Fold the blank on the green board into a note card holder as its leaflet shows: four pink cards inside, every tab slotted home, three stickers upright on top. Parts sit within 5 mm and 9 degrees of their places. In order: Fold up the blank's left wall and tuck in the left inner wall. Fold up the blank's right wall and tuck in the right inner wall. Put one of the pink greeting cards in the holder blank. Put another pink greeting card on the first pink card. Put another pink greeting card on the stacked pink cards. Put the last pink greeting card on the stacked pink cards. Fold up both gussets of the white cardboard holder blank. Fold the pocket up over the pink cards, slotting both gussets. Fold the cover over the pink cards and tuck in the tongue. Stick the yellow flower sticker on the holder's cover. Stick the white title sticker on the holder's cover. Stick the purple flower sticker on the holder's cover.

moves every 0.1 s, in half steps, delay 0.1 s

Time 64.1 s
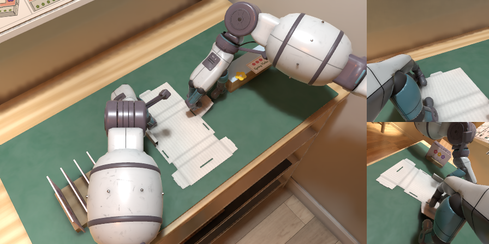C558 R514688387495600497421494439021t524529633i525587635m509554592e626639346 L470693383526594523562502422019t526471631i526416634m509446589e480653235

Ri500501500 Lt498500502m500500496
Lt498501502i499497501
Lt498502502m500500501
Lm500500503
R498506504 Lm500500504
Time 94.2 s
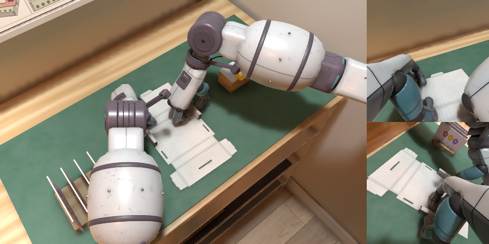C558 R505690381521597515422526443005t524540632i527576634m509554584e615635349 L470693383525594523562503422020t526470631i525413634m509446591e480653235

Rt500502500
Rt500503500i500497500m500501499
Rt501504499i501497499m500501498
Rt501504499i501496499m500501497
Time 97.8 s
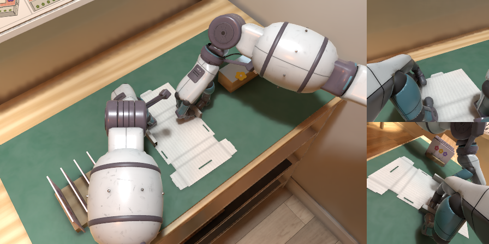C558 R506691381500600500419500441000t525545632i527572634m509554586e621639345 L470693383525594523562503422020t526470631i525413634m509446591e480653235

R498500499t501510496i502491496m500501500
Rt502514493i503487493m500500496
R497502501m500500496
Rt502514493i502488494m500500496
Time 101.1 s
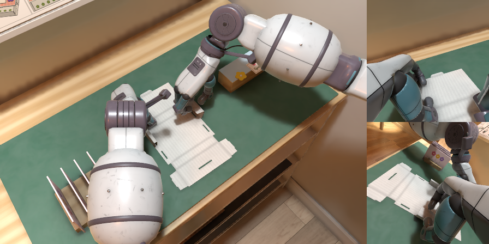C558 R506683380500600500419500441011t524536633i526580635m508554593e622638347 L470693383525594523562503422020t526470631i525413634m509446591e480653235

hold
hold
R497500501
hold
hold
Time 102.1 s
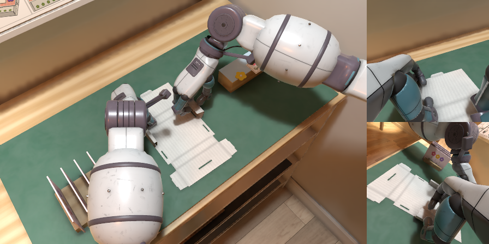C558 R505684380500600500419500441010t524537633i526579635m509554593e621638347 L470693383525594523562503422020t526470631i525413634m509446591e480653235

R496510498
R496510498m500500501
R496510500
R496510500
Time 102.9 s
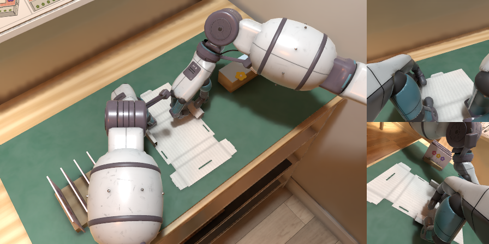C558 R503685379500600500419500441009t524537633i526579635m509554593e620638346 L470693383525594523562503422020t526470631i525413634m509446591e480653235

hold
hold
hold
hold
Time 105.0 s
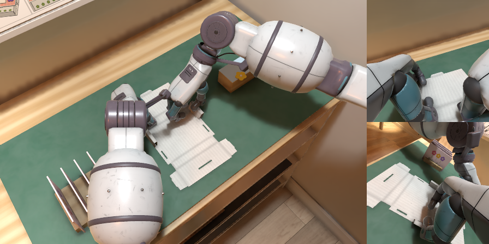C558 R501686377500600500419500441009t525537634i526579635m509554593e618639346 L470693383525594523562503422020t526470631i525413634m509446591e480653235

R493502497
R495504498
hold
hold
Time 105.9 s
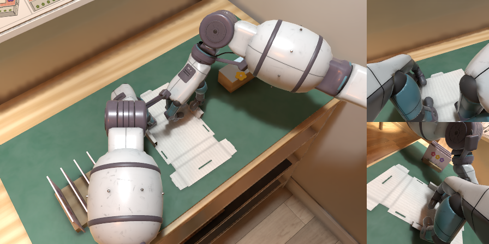C558 R500684377500600500419500441011t525536634i526580635m509554593e618639346 L470693383525594523562503422020t526470631i525413634m509446591e480653235

R531510525
R525520522
R512526512
R501526503
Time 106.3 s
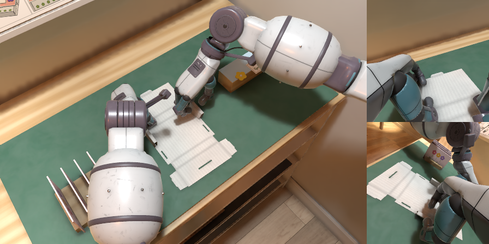C558 R506685381499600500419500441014t525534634i526582635m509554593e622638346 L470693383525594523562503422020t526470631i525413634m509446591e480653235

R493518497
R487510494
R485504494
R485504494
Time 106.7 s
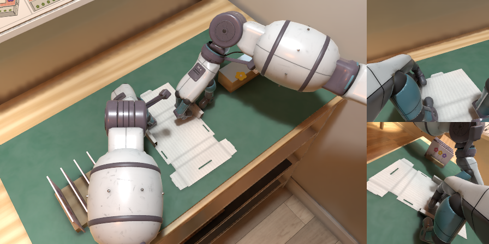C558 R506689381500600500419500441014t525534634i526582635m509554593e621639346 L470693383525594523562503422020t526470631i525413634m509446591e480653235

R485502494
R486504492t499500499
R488502492
R489504495t499501499
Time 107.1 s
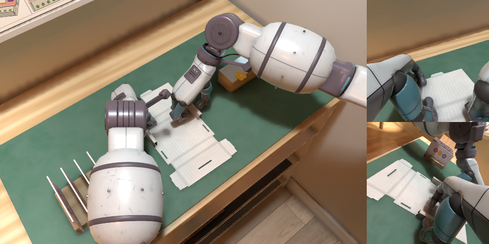C558 R503689379500600500419500441014t525534634i526582635m509554593e619640345 L470693383525594523562503422020t526470631i525413634m509446591e480653235

hold
R494502499
hold
hold
Rt500502499
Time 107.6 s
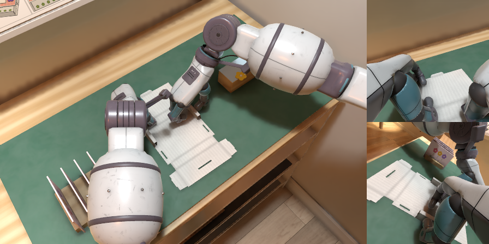C558 R502689378500600500419500441015t524533633i526582635m509554593e619640345 L470693383525594523562503422020t526470631i525413634m509446591e480653235

hold
R495502498t499503499
R497502501
R506500507
R510494511t500504499
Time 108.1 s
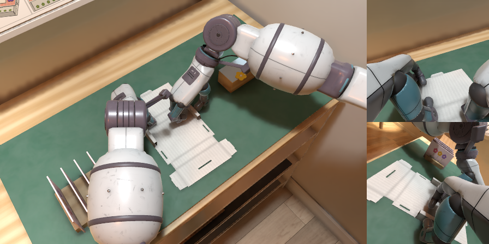C558 R502689378500600500419500441014t524534633i526582635m509554593e619640345 L470693383525594523562503422020t526470631i525413634m509446591e480653235

R510484511t500502500
R509478510t501499500
R506474507
R502480505t500498500
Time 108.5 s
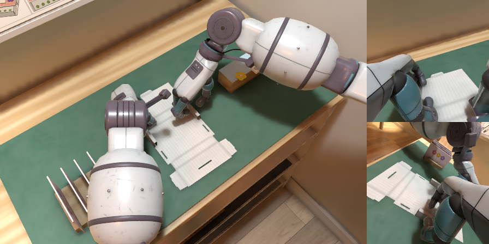C558 R504685380499600500419500441012t524536633i526582635m509554593e621639346 L470693383525594523562503422020t526470631i525413634m509446591e480653235

hold
hold
hold
R497502501
R497508501
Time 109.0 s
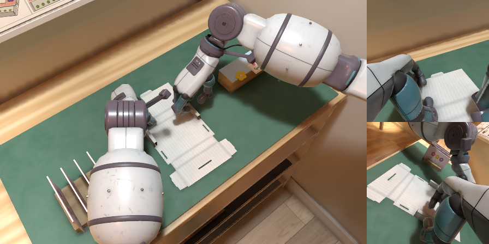C558 R505683380500600500419500441014t524534633i526582635m509554593e621638347 L470693383525594523562503422020t526470631i525413634m509446591e480653235

R498522504
R500532504
R502530505
R504522506
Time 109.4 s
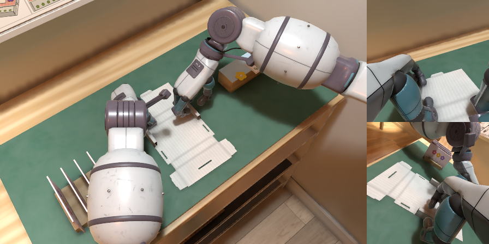C558 R505686380500600500419500441014t524534633i526582635m509554593e621639346 L470693383525594523562503422020t526470631i525413634m509446591e480653235

R506514507
R508506508
R508504508
R506504507
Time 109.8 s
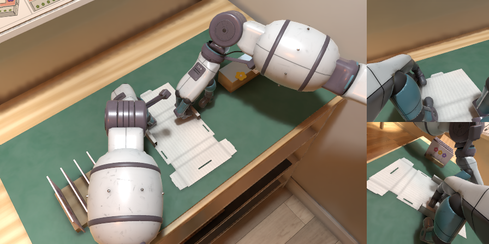C558 R506689382500600500419500441014t524534633i526582635m509554593e622639346 L470693383525594523562503422020t526470631i525413634m509446591e480653235

hold
hold
hold
R493490497 L501496498
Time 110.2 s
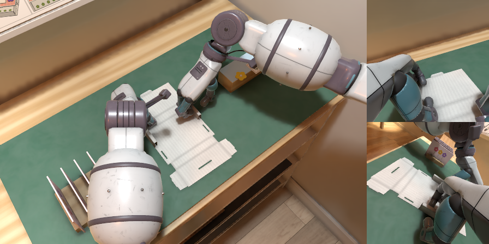C558 R507689382500600500419500441014t524534633i526583635m509554593e622639346 L470693383525594523562503422020t526470631i525413634m509446591e480653235

R488478492t500498501i499500500 L500470496499502502500
R488470484503500503500 L492446488501510503500i500499500
R495472472505500504500t500498500i499502500 L486434476499520502500t500501500m500500502
R499484458507500505500t500497500i499503500 L481438459497530503500
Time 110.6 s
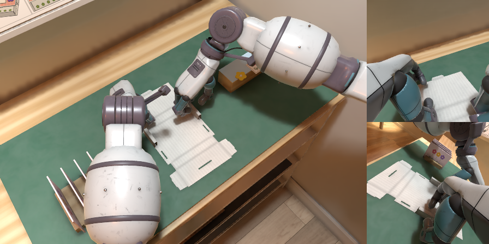C558 R505685381499600501419500442015t524533633i526583635m509554593e622639346 L469687382525594523560503420022t524471633i525412635m509446591e477652234

R497496453508500508500t500499500i500502500 L475436447494538504500t500501500i500499500
R498502451508500508500t500496500i499504500 L471436443494542504500
R498504451509500509500t500499500i500501500 L471436443495544502500
R499502449509500509500t500495500i499504500 L472436444493544501500
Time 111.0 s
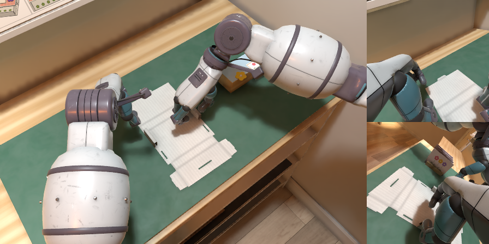C558 R504682371494600507419499442019t524531633i525586635m509554593e628642343 L464672372525596513538503407023t524472633i525411635m509446593e464644227

R499504447508500508500t500499500i500501500 L473440447493542501500
R499502449509498509500t500495500i499504500 L484462467496528500500
R499504449509498509500t501499500i500501500 L495488487
R498504451508500508500t500496501i499504501
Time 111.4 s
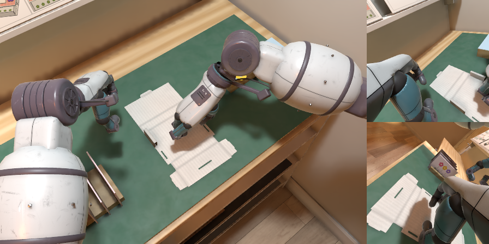C558 R504682361488598514419499441024t524528633i525589636m509554593e634646338 L459661361525597504511501401023t524472633i525411635m509446593e453635223

R498500455508500508500t497494507i499506506
R498500471i498506506
R499502488501500503500
hold
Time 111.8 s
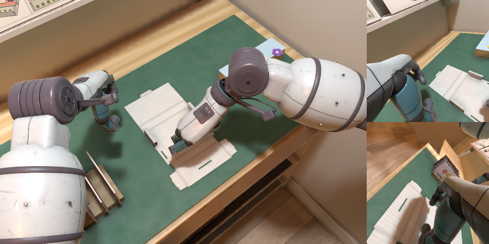C558 R503682352483597520419498441034t522521639i523596641m509554593e638648334 L459660361526597503510500401023t524472633i525411635m509446593e453635223

hold
hold
Rt502500500
R503500499
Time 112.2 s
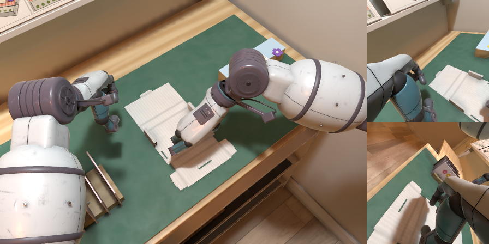C558 R503682352482596519419497441035t521520640i523596642m509554593e638649334 L459661361526597503510500401023t524472633i525411635m509446593e453635223

hold
hold
R501502498
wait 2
Lt500501502i499499503
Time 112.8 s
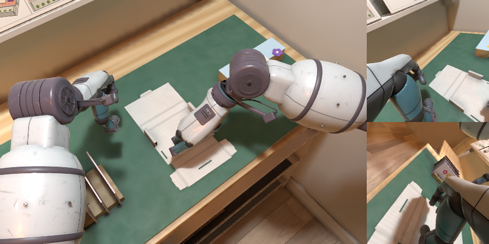C558 R503682351482597519419497441035t523520640i523596642m509554593e639649334 L459661361526597503510500401023t524472633i525411635m509446593e453635223

Lt501507510i498491512
Lt501520519i496476518
Lt501531518i498468515
Lt498532509i500474506
Lt497521501i501487500
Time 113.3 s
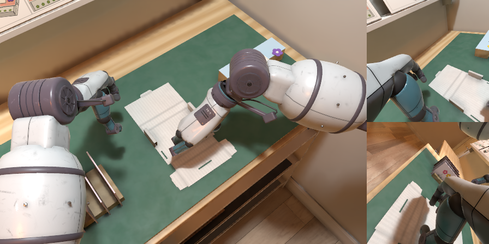C558 R503682351482597519419497441035t523520640i523596642m509554593e639649334 L459661361526597502510500401055t525491652i521386654m509446593e453635223

Li500494498
Lt498504499
hold
R500512500 L496500494502492501500t499499500i500498499
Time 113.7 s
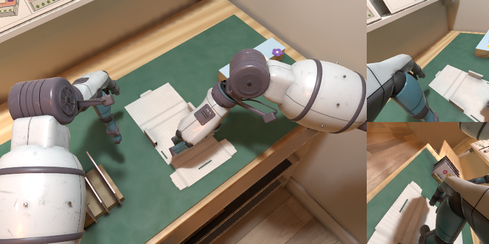C558 R503682351482597519419497441035t523520640i523596642m509554593e639649334 L459661361526597502510500401081t522512652i522374654m509446593e453635223

R500532500 L492500483505480498500
R501542498500498500500 L488500473506472496500t500496501i500499500
R499538497 L487498470508470497500e503518449
R499524497 L489498471507470499500t500496501i499500500
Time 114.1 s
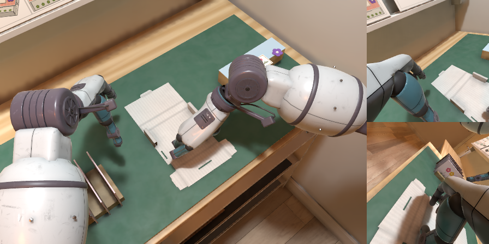C558 R503688351482597519420497441035t523520640i523596642m509554593e639650333 L458661358527596508523502403079t521511652i522377655m509446593e454638217

R503516499 L489502471507470499500t500497501i500503501m500500499
Rt501499500 L488504473508470497500t499500500i500502500m500499500
R500514500 L487502475508470497500t500498500i500503500
L487500475505468498500t500497499i500502499
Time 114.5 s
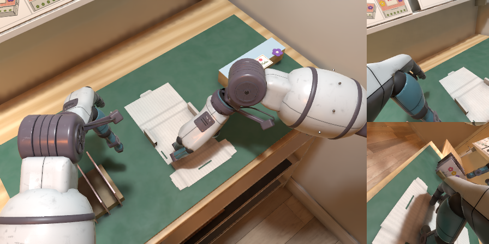C558 R503689351482596520420498440035t522521639i523597642m509554593e639650332 L456660353525595519542507409075t521507654i521378655m509446593e456643207

Rt502499501 L490500474505468498500i500499499
L490500474507470499500t500497499i500497498m500501500
L489500475507470499500t500495500i500495498
Rt503499502 L489500475506470496500t500493500i500493498
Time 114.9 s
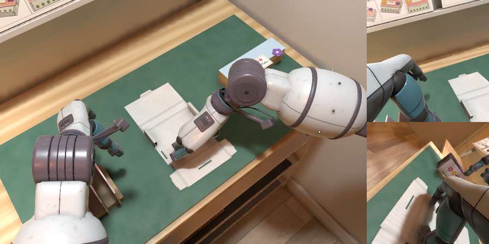C558 R503689351482596520420497440035t522520639i523596641m509554593e639650332 L453660346521593530564510424068t521504653i522386657m509445593e462649199

L490500474506470496500t500497501i500492498
L489500475507468499500t500494501i500497499m500500498
L489502475507468499500t500497500i499494498m500499500
Rt503499502 L491502476505470498500i499498498
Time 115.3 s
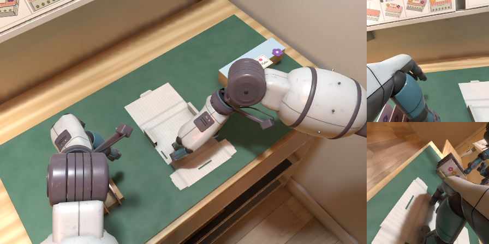C558 R503689351482596520420498440035t522520639i523596641m509554593e639650332 L450660341516590540580512441063t521498654i522384657m509446593e469655195

L489502475505470498500t500498500i499500498m500500501
L489500475505468498500t500496500i500502498e536524494
L492502474505468498500
Rt504498502 L491500476505470498500t500497500i500504499
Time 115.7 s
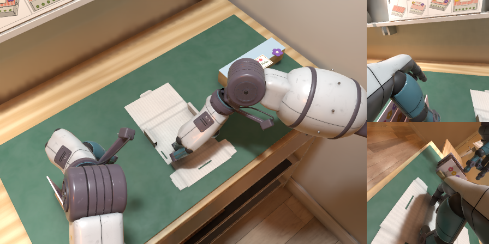C558 R503689351483596520420498440035t522520640i523596642m509554593e639650332 L448660335508588547592512462057t521494654i521387656m509446593e478660192

L491502476505470498500t500497500i500507500
L491502476505468498500t500497500i500509500
L491502476505468498500t500497500i500510500
L493502477505468498500t500494500i500509500
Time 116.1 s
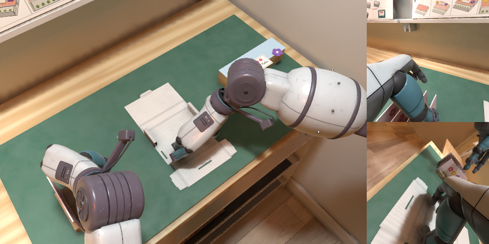C558 R503689351483596520420498440035t523520640i523596642m509554593e639650332 L445659329498585553598511485050t521490653i521394655m509446593e487665192

L492502479505468498500t500497500i500504500e538516513
L492500479505468498500t500494500i500504500
Rt504498501 L490502478505470498500t500497500i500504500
Ri500500499 L493504477505470498500t500494500i500506500
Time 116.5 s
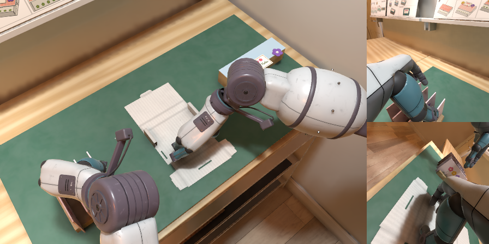C558 R503689351483596520420498440035t523520640i523596642m509554593e639650332 L443659324487582555599509509041t521485653i521402655m509446593e495669194

L490502478505468498500t500496500
L492500479505468498500t500494500i501506500e533510524
L492502479505468498500e529508524
Rt504498502i500500501 L490502478505468498500t500494500i501506500e518504519
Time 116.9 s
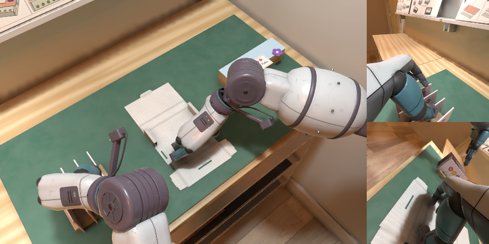C558 R503689351483596520420498440035t523520639i523596641m509554593e638650332 L440659319476580555595506531032t521480653i522408655m509446593e504672198

L492502479506470496500e498498514
L492500479505470498500t500496500i500505500e492498514
L490502478503468497500t500496500e505500522
L490504483504472495500t500496500i500505500e516502527
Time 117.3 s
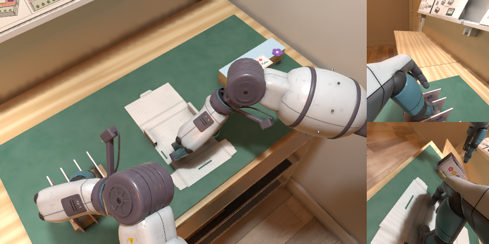C558 R503689351483596520420498440035t523520640i523596642m509554593e638650332 L438659313465577553585502552024t521474653i523414655m509446593e505672200

L490506489503476497500t500495500e517502525
Rt503498502 L490514493503482499500t500495500i501505500e515504520
Rt502498502 L490516498503486499500t500495500e510502513
Rt502498501 L490522502501492498500t500495500i501505500
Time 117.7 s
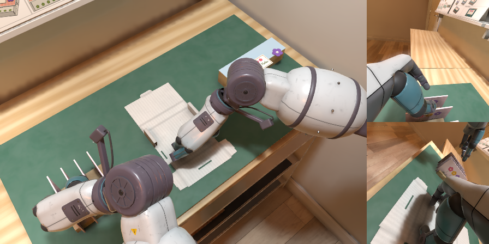C558 R503689351483596520420498440035t523520640i523596642m509554593e638650333 L435660309458576549574499567016t521469654i523419655m509446593e509673205

L490526507t500495500
Rt502499501 L495522507t500495500
Rt501499501 L498512504t500497499i500503499
L499502502t500494498i500506498m500500497
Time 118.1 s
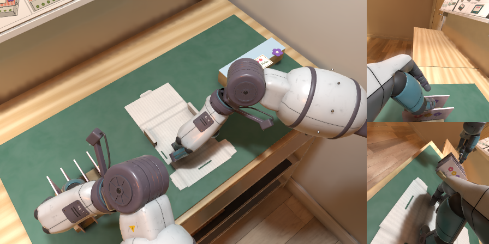C558 R503689351483596520420498440035t523520640i523596642m509554593e639650332 L434665310457577548572498570008t522463654i524423655m509446593e510673205

Lt500498500i499500500m500500501
Li500498501m500500501
Rt501499501
hold
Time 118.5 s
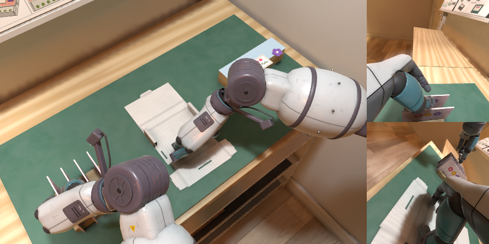C558 R503689351483596520420498440035t522520639i523596642m509554593e639650332 L434665310457577548572498569004t522460653i524425655m509446593e510673205

L497500503
Rt500499501
Ri500500499
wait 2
L502504496
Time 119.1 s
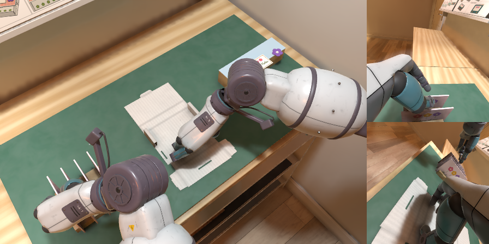C558 R503689351483596520420498441035t522520639i523596641m509554593e639650332 L433665310457577548572498569005t522460653i524424655m509446593e510673206

Ri500500501 L501508494i500501500
L500516496
L500522500t500499500
L501524503
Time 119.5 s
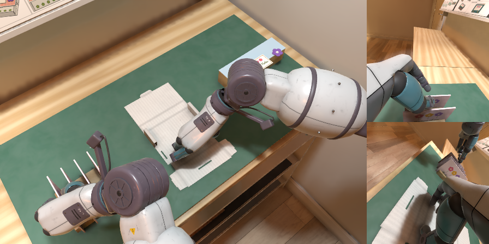C558 R503689351483596520420498440035t522520639i523596641m509554593e639650332 L433666309457576548572498569004t522460653i524425655m509446593e511673204

L501522503
L501514503
hold
Rt500499501
